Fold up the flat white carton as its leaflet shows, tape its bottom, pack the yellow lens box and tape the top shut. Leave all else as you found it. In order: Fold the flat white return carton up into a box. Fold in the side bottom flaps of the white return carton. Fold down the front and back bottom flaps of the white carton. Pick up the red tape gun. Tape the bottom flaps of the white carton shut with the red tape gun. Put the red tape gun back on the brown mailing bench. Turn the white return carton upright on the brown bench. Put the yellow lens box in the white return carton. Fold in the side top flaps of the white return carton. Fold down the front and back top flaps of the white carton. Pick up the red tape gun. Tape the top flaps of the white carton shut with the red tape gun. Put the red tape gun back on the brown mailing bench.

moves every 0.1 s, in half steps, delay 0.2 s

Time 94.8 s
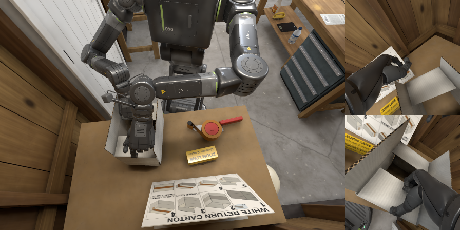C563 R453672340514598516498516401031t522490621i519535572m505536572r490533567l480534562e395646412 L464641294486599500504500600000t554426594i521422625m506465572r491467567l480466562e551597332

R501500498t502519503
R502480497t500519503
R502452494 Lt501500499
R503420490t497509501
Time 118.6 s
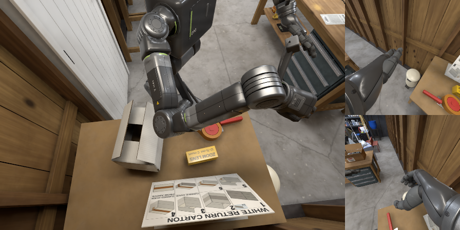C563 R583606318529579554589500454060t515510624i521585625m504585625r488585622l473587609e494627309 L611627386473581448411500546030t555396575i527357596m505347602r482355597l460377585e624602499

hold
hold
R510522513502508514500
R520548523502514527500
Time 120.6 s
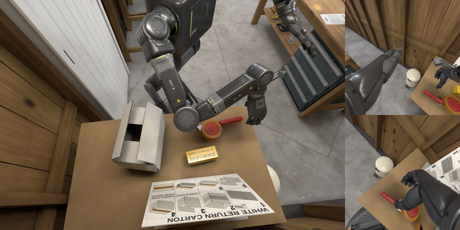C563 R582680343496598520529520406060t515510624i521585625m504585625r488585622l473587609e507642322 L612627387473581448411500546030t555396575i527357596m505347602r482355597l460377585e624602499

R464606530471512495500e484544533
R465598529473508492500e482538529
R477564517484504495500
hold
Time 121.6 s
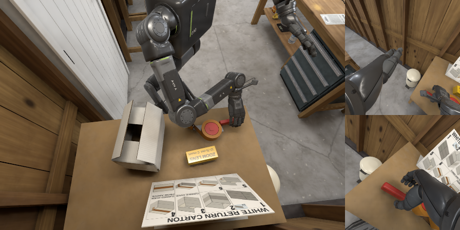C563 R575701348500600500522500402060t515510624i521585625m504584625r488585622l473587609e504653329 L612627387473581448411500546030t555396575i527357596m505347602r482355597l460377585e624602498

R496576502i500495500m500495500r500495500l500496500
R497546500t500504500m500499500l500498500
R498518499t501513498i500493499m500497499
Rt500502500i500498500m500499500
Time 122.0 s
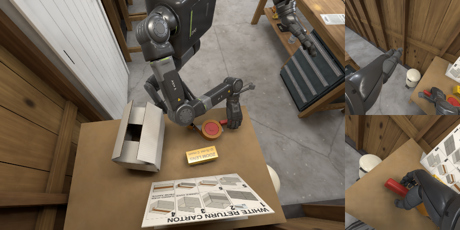C563 R575713348500600500521500402051t515514624i521580625m504579625r488580622l473582609e502656333 L611627387473581448411500546030t555396575i527357596m505347602r482355597l460377585e624602498

Rt500498500i500501500
Rt499493501
hold
hold
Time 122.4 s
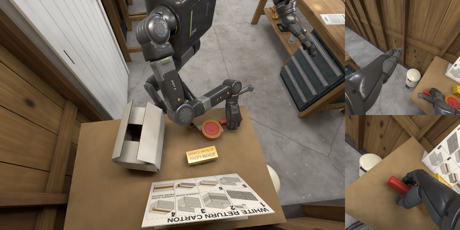C563 R575715348500600500521500402046t515518624i521578625m504578625r488580622l473582609e502657333 L611627387473581448411500546030t555396575i527357596m505347602r482355597l460377585e624602498

hold
R497498498
hold
hold
hold
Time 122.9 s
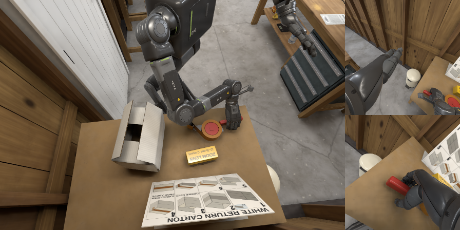C563 R575715348500600500521500402049t515515625i521579625m504578625r488580622l473582609e502657333 L611627387473581448411500546030t555396575i527357596m505347602r482355597l460377585e624602498

R498500499t500506500i500495500m500495500r500495500l500496500
hold
Ri500495500m500495500r500495500l500496500
R497500500t500505500i500495500m500495500r500495500l500496500
Rt500504500i500495500m500495500r500495500l500496500
Rt500505500i500495500m500495500r500495500l500496500
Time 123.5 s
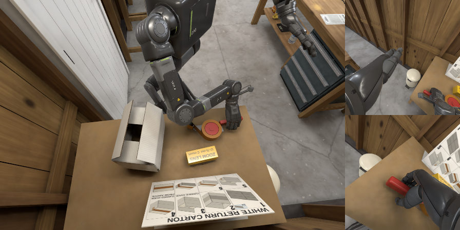C563 R575715348500600500521500402039t515520625i521574625m504573625r488574622l473577609e502657333 L611627387473581448411500546030t555396575i527357596m505347602r482355597l460377585e624602498

R498500499t500505500i500495500m500495500r500495500l500496500
Rt500506500i500495500m500495500r500495500l500496500
Rt500506499i500495500m500495500r500495500l500496500
Rt500507499i500495500m500495500r500495500l500495500
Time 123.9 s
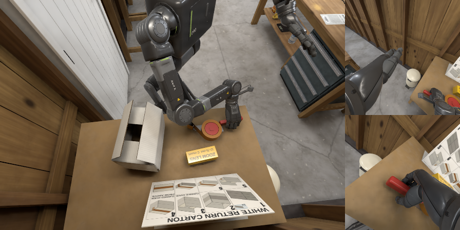C563 R575715348500600500521500402029t515523625i521567625m504567625r488568622l473572609e502657333 L611627387473581448411500546030t555396575i527357596m505347602r482355597l460377585e624602498

Rt500506500i500495500m500495500r500495500l500495500
Rt500504500i500495500m500495500r500495500l500495500
Rt500499500i500495500m500499500r500500499l500494500
Rt501507498i500497499m500498499r500498499l500492500
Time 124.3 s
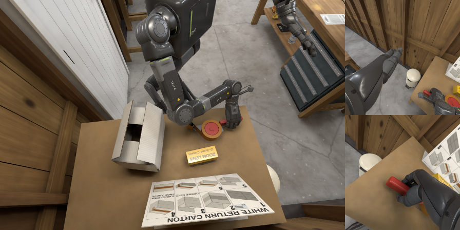C563 R575715348500600500521500402018t515529625i521562626m504562626r488563622l472567609e502657333 L611627387473581448411500546030t555396575i527357596m505347602r482355597l460377585e624602498

Rt502521493i500491496m500495497r500497499
Rt504533486i499485493m500492496r500497499
Rt504535484i499484493m500491496r500496499l501496499
Rt503533486r501495498l501496499
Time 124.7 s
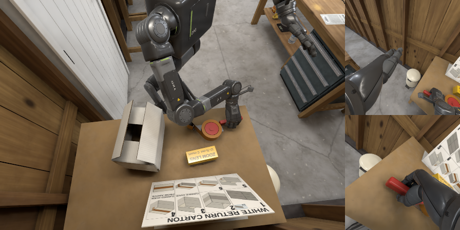C563 R575715348500600500521500402015t515530624i521559625m504560625r488562621l472561610e502657333 L611627387473581448411500546030t555396575i527357596m505347602r482355597l460377585e624602498

Rt501521491i500486495r500497499l502493498
R497494500501500496500t500517493i500485494r500498500
R497490500503500487500m500498500
R496486499505500481500t500518492i499484494e475496483
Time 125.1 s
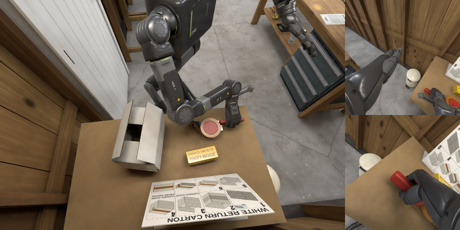C563 R575715348500600500521500402000t517543620i521556623m504552621r488557620l472560610e502657333 L612627387473581448411500546030t555396575i527357596m505347602r482355597l460377585e624602498

R493484500506502479500m500498500r500498500l502494498e469494481
R493482500505502476500
R493482500505500476500
R496486499505500481500t499520491i498484494m500499500r500498500l502495499
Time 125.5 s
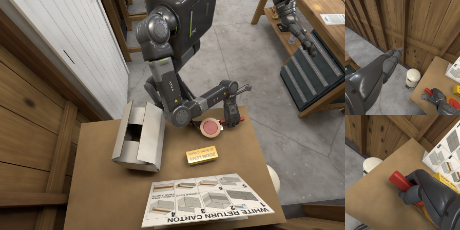C563 R575713348511599502521500402000t517542621i522555624m504550621r488556620l472559609e496656330 L611627387473581448411500546030t555396575i527357596m505347602r482355597l460377585e624602498

R497492498503500490500
hold
Ri499483493m500499500r500498500l503496498
hold
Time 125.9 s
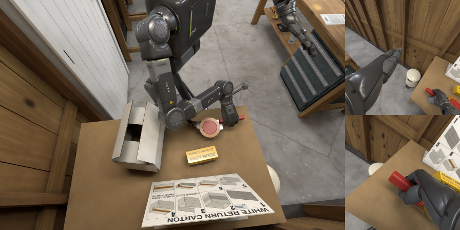C563 R575711348522597504521500402000t516542621i520555624m504549622r488554620l473558609e492656329 L611627387473581448411500546030t555396575i527357596m505347602r482355597l460377585e624602499

R497498500t503503499i501490496m501494495r501491495l501502500
Rt511479502i503490495m501488491r502488493l500504501
Rt510468505r502488493l498505502
Rt509464503m500489490r502489492l499503501
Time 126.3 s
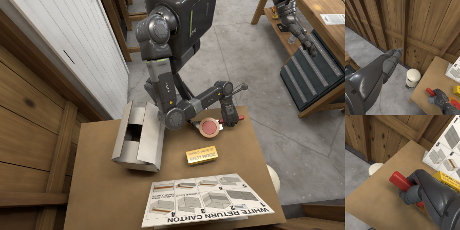C563 R575711348522597504521500402000t518538622i520552623m505544618r489546616l473559609e492656329 L611627387473581448411500546030t555396575i527357596m505347602r482355597l460377585e624602498

Rt508469500i500497499m500490490r501489491l500499500
Rt510479498m500490489r502490491
Rt509486498m500491489r502490490l501498499
Rt508492499m501492489r502491490
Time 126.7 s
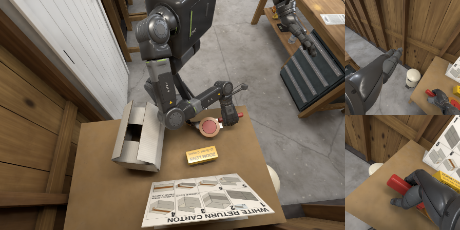C563 R575711348522597505521500402021t529502625i520544619m505532607r490534608l472561610e492656329 L611627387473581448411500546030t555396575i527357596m505347602r482355597l460377585e624602498

Rt509496498m501493489r501492489
Rt512499497m501494489r500492489
Rt512501497m501497492r499493489
Rt503498498r499493489
